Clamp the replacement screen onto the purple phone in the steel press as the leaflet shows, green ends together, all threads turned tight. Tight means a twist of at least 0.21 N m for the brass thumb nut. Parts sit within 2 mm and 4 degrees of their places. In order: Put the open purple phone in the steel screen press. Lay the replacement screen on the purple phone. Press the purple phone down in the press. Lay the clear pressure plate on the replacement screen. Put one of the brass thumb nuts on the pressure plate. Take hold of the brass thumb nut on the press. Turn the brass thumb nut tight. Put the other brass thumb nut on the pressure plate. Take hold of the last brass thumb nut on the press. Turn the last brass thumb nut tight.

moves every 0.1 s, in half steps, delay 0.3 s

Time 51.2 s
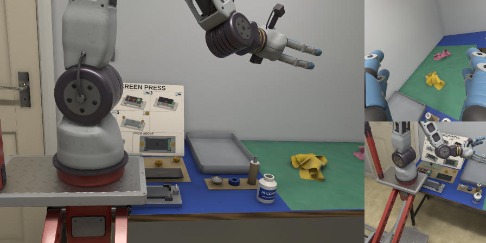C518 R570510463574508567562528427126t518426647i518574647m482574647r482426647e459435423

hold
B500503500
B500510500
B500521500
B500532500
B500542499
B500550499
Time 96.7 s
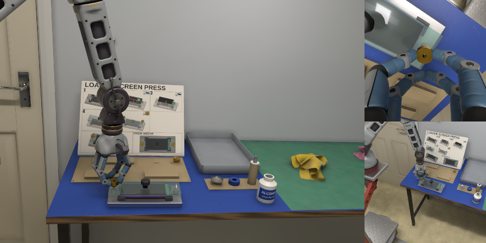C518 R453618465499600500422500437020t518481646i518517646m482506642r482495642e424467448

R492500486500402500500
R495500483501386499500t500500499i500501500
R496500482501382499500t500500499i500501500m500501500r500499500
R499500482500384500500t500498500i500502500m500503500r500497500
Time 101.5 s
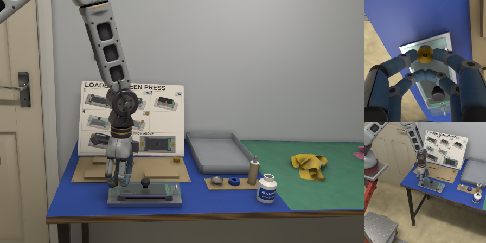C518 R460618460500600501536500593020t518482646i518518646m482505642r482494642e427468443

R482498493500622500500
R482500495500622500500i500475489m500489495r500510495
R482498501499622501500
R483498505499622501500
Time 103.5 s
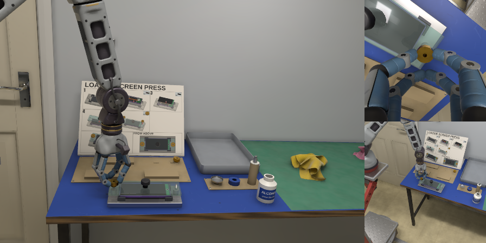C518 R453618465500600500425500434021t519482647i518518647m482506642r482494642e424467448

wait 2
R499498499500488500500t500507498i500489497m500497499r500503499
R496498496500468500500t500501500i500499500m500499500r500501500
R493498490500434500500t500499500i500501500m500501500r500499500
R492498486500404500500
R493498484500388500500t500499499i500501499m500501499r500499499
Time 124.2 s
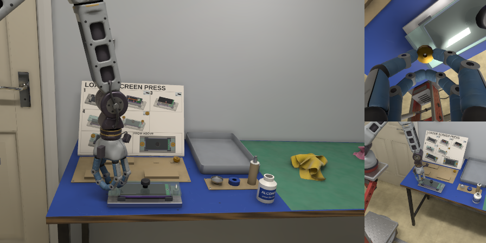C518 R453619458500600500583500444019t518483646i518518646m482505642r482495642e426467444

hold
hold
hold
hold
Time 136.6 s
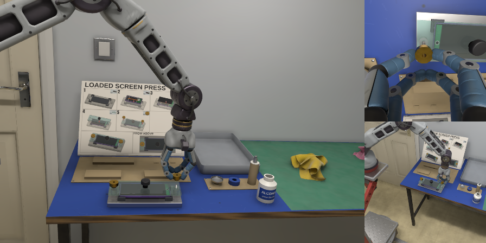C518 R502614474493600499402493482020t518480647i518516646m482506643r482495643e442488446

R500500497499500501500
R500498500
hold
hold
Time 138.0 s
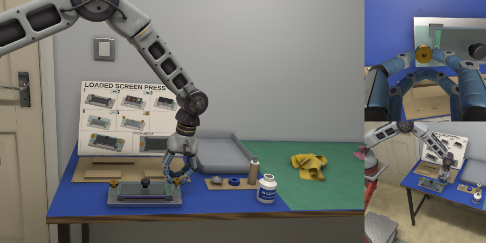C518 R502617473489599498402489484020t518480647i518516646m482506643r482495643e445491446

hold
hold
hold
hold
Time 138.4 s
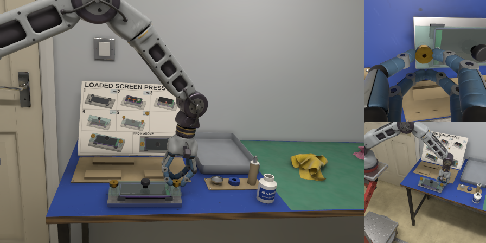C518 R502618473489599498402489483020t518480647i518517646m482506643r482495643e445492446

hold
R501500499500504500500
R503500500500516500500
R506500500500536500500
R510500499500564500500
R514500497500586500500
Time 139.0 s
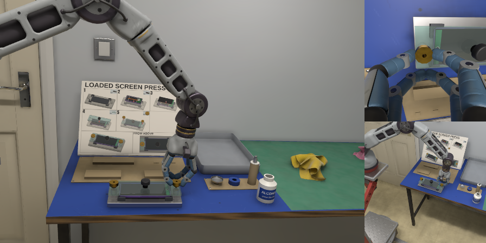C518 R502618473489599499401489488020t518480647i518517646m482506643r482495643e445492446

R516500493500596500500
R514500492500600500500
R512500489500600500500
R510500487500600500500
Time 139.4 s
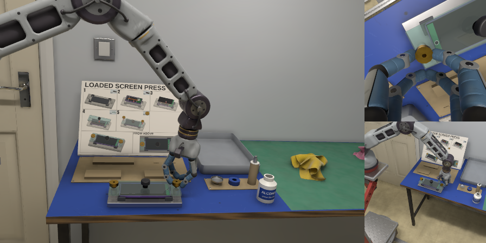C518 R505618473490599504407489535020t518480647i518517646m482506643r482495643e446492444

R507500485500600500500
R505500485500600500500
R502500484500598500500
R499500484500598500500
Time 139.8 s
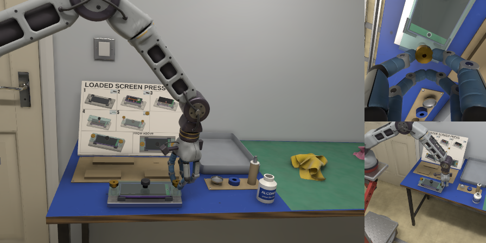C518 R508618470496599511462489592020t518480647i518517646m482506643r482495643e446490440

R496500484499600501500
R493500484499600501500
R490500487500600500500
R489500488500600500500
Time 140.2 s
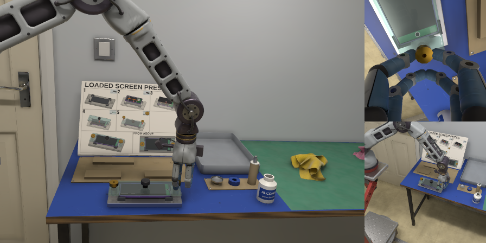C518 R508618467504599510533489594020t518480647i518517646m482506643r482495643e444487439

R486500491500600500500
R485500493500598500500
R485500495500600500500
R483500500499600501500
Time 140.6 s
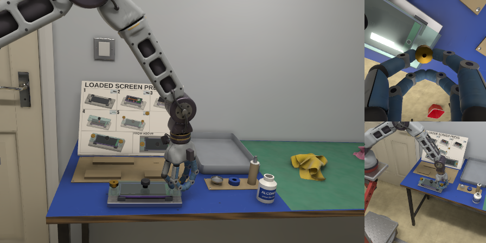C518 R506618464510599505587489548020t518481647i518517646m482506643r482495643e442484440

R483500502499600501500
R484500504500600500500
R486500508500600500500
R487500510500600500500
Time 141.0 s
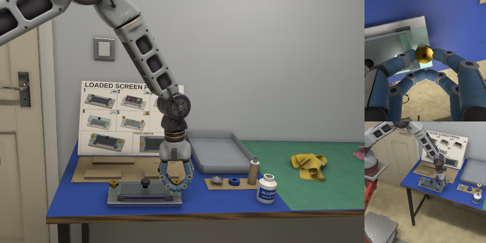C518 R503618463511599498599489487020t518481647i518517646m482506643r482495643e441483442

R490500513500600500500
R491500514500600500500
R495500515499600501500
R497500517499600501500
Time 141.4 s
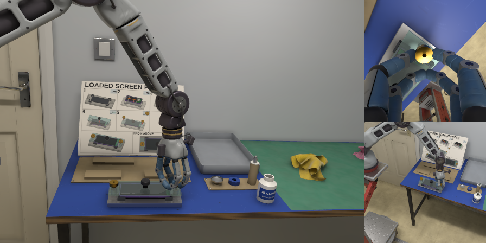C518 R499618465506599491558489419020t518481647i518517646m482506643r482495643e440484446

R500500517500600500500
R504500516499600499500
R505500514500600500500
R508500514500598500500
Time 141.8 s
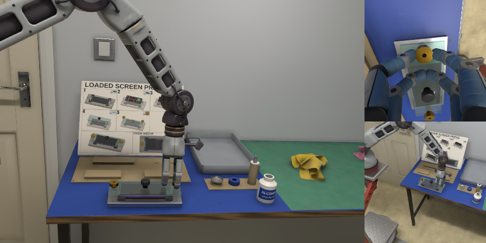C518 R498618468498599489489489401020t518481647i518517646m482506643r482495643e441487448

R510500510500586500500
R508500506500570500500
R506500503500542500500
hold
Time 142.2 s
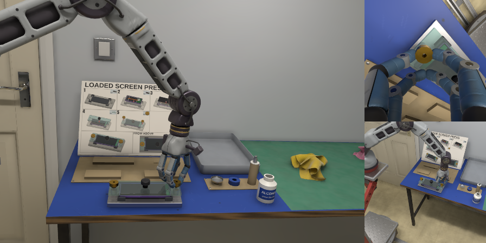C518 R500618471492599493429489431020t518480647i518517646m482506643r482495643e443490448

hold
hold
hold
R499500499500492500500t500515495i500479491m500490495r500510495
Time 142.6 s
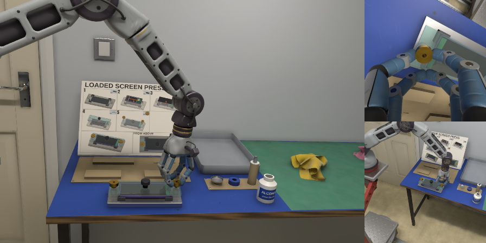C518 R500618472490599494417489445020t518480647i518517646m482506643r482495643e444491447

R497500497500480500500t500505498i500493497m500496498r500504498
R496500496501466499500t500499500i500501500m500501500r500499500
R493498496503450497500
R492498491504424496500i500501500r500499500
R490498487506400497500t500499500m500501500
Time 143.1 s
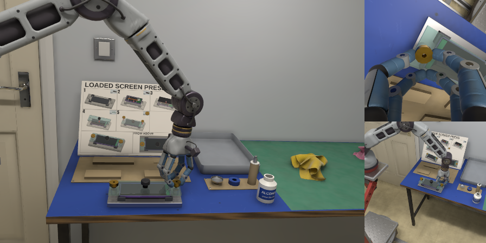C518 R500618471492599493425489434023t518479647i518518646m482507643r482494643e443490447

R493500484506390497500t500497500i500502500m500503500r500498500
R498498483507388499500t500496499i500504499m500509501r500492501
R502498482507388499500t500497499i500504499m500511502r500487502
R505498482507388502500t500500499i500502500m500511503r500488503
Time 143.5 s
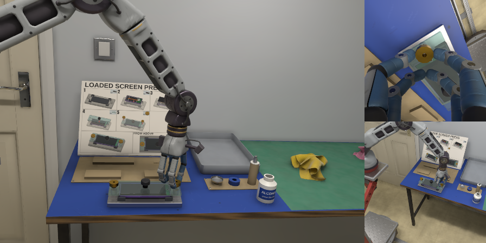C518 R498618469498600494482494402027t518477647i518520647m482509643r482493643e441486446

R509500483506386503500t500502500r500491502
R513500485504386504500m500504502
R514500489503388503500m500502501r500497501
R516498493501388501500
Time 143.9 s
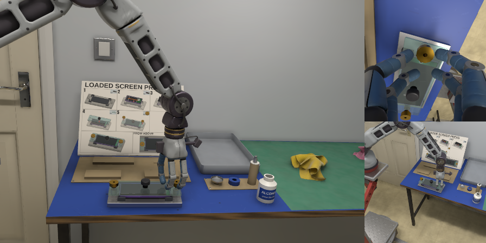C518 R499618465501600498560498420032t518475646i518524647m482520646r482480646e441484443

R516500496501386501500m500501500
R517500498501386501500
R518500502500388500500
R517500506500388500500
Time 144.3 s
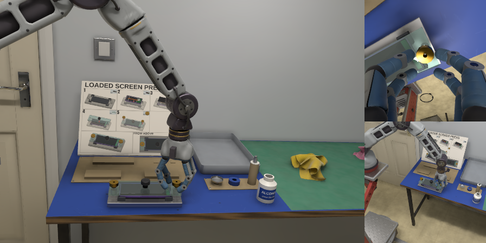C518 R503617464500600500599500489031t518477646i518523647m482522647r482477647e443485441

R515502510500388500500
R512500513500388500500
R511500514500388500500
R507500516501388501500
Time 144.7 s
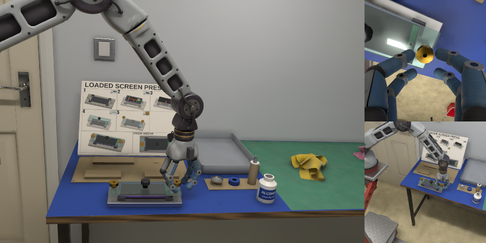C518 R506618465500600499575500566031t518477646i518523647m482523647r482477647e444488442

R502502517501386501500
R498500518500386500500
R497500517500388500500
R493500515500388500500
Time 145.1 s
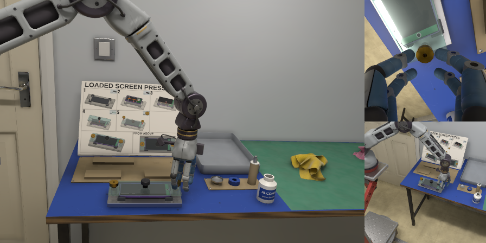C518 R508618468500600500503500600031t518477646i518523647m482523647r482477647e445489443

R490500513501388501500
R487500512501388501500
R486500508500388500500
R484500507501390499500
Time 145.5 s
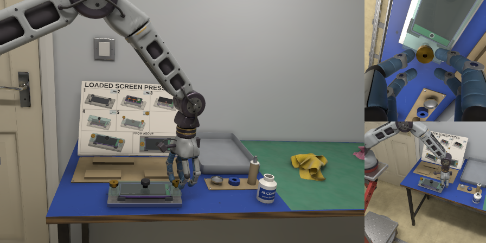C518 R506618471500600500429500570031t518477647i518523647m482523647r482477647e444489445

R484500501500400500500
R486500500500416500500
R492498500500450500500
R497498500500482500500
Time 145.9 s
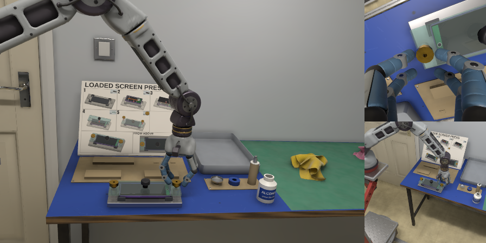C518 R503618472500600500400500508031t518477646i518523647m482523647r482477647e443488446

R500500500
hold
hold
hold
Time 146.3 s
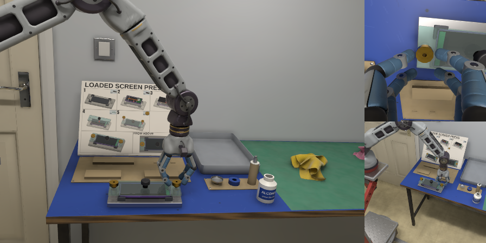C518 R502617472500600500403500477031t518477646i518523647m482523647r482477647e442487446

R501500499500504500500t500503500i500496500m500497500r500504500
R503500500500512500500t500505500i500495500m500495500r500505500
R506500500500528500500i500495500r500505500
R508500500500550500500t500505500i500495500m500495500r500505500
R513500499500580500500t500503499i500494498m500496498r500505498
R517502498500606500500t500510496i500484494m500487495r500514495
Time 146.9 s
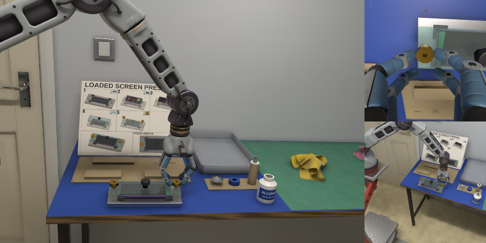C518 R502617472500600500401500483025t518480647i518521647m482520647r482481647e442487446

R516502493500620500500t500516493i500475489m500479490r500521490
R514500489500624500500t500517492i500473487m500479490r500520490
R513500488500622500500t500519492i500472487m500485493r500515493
R510500485500622500500i500473488r500513494
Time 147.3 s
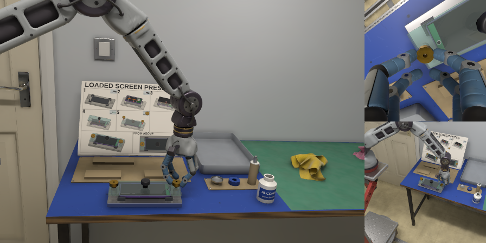C518 R506618472500600500416500555021t518482646i518519646m482507642r482494642e444489445

R505498482499622499500
R500498480499624499500
R498500480500624500500
R495500483500622500500t501517493i500474489m500488494r500512494
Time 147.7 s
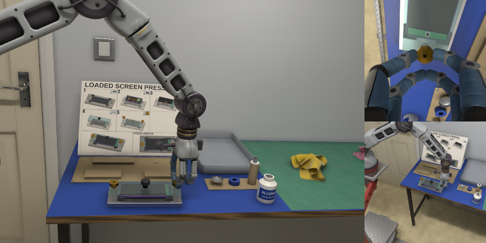C518 R508618468500600500490500600020t518482646i518518646m482506642r482495642e444489443

R489500486500622500500
R486500488500622500500i500475489m500489495r500511494
R483500491500622500500i500476490r500511495
R482500495499624501500t500516494
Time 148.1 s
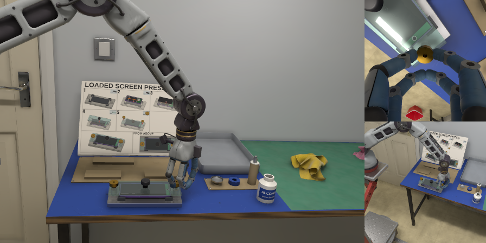C518 R506618465500600500572500570020t518482646i518518646m482506642r482495642e444488441

R482500498499624501500m500490495r500510495
R482500504500622500500
R481500507499622499500i500478491m500491496r500509496
R484500510500622500500t500515494
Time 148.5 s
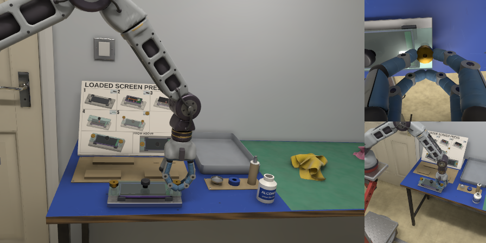C518 R503618463500600500600500499020t519482646i518518646m482506642r482495642e443486441

R487500515500624500500i500479491m500492496r500508496
R491500517500624500500t500514495i500479492m500492497
R495500518500622500500i500480492m500493497r500507497
R498500518500622500500
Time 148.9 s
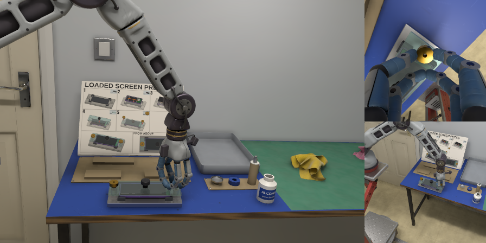C518 R499618466500600500552500415020t518482646i518518646m482506642r482495643e442484442

R504500518499622501500i500481493r500506497
R508500517499620501500t500513495m500494497
R508500514499608499500i500482493r500505497
R508500509499586499500t500512496m500495498r500505498
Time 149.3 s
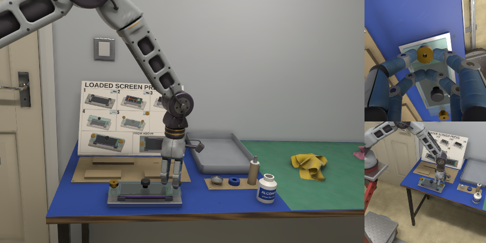C518 R499618469500600500467500406021t518482647i518518647m482506643r482494643e441485445

R506500506500550500500i500483494m500496498r500504498
hold
R500500500500504500500
Rt500511496i500483494m500496499
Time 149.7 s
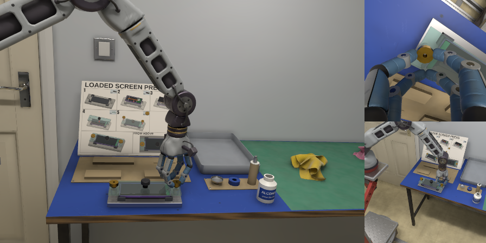C518 R501618472500600500418500442021t518482647i518518647m482506643r482494643e442486446

Ri500484494m500497499r500503499
Rt500510496
Ri500485495m500498499r500502499
R500502500
hold
Rm500497499r500503499
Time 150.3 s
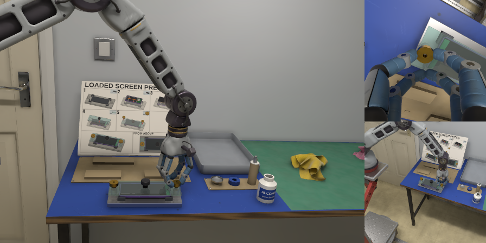C518 R501618472500600500417500444021t518482647i518519647m482507643r482494643e442486446

Rt500511496i500484494m500496498r500504498
Ri500483494
R499502499
R497502500500492500500t500506498i500491497m500498499r500502499
R496502498500480500500t500501500i500500501m500500501r500500501
R493502496500452500500t500499500i500501500m500501500r500499500
R490502490500418500500i500501500m500501500r500499500
R490502487501394501500t500499500m500501500r500499500
R493500484501386501500i500501500m500502500r500498500
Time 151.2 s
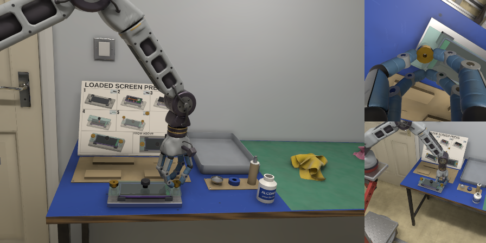C518 R500618471500600500424500435023t518481647i518519647m482507643r482493643e441486446

R496498482500384500500t500496499i500504499m500506500r500494500
R502498482500384500500i500504499m500511502r500489502
R506500483500384500500t500497500i500502500m500511503r500488503
R509500486501384501500t500501500m500509503r500491503
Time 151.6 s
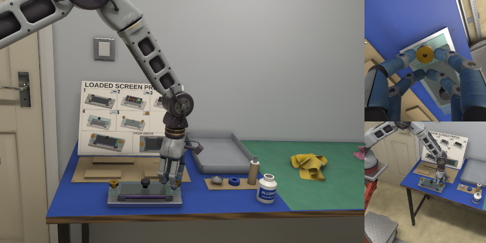C518 R498618468500600500490500401026t518479647i518521647m482509643r482492643e441484444

R512500486501384501500i500499500r500494501
R514500489500384500500m500503501r500497501
R514500492500384500500
R517500495500384500500
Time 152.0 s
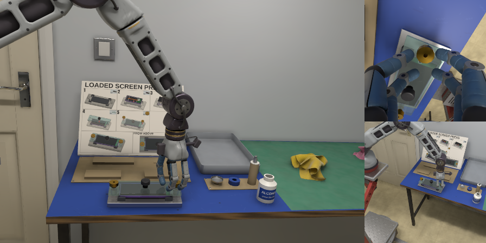C518 R500618465500600500568500427032t518476647i518524647m482520646r482480646e442485442

R518500499501384501500m500501500
R518500505501384501500
R517500506500386500500
R514500509501386499500
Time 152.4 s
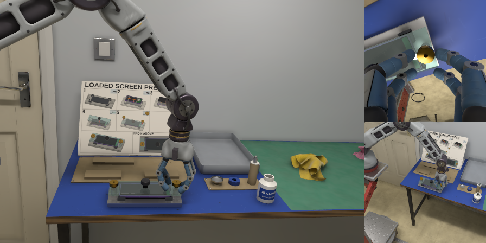C518 R503618463500600499600500502030t518477646i518523647m482522647r482477647e443486441

R512500513500384500500
R510500516500384500500
R507500519500384500500
R502500517501384501500
